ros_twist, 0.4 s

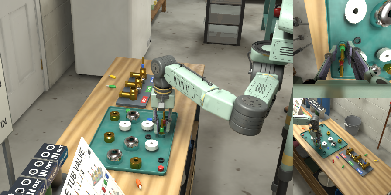R 562 174 46, 0 0 -100, 98 21 0, 28. Camera 205 1430 869, 28 -84 -47, -95 -32 1

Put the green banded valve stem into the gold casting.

twist: {linear: {x: 0.000, y: 0.000, z: 0.000}, angular: {x: 0.00, y: 0.00, z: 0.00}}
gripper: {position: 0.009}
